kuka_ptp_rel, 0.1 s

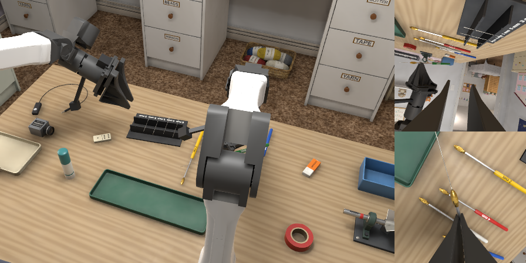R joints 1 10 99 63 84 52, 385 -243 900, 14 10 -99, 76 62 17, 3. L joints 20 30 81 33 36 -46, 486 20 924, 5 -88 -48, 100 7 -2, 28. Camera -261 -332 1642, 68 15 -71, 23 -97 2

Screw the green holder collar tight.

R: PTP_REL {A1 -2.60, A2 -2.22, A3 3.09, A4 -1.04, A5 0.44, A6 -9.03}
R: GRIP(0.0)
L: PTP_REL {A1 -0.02, A2 3.50, A3 -6.26, A4 4.93, A5 2.36, A6 8.11}
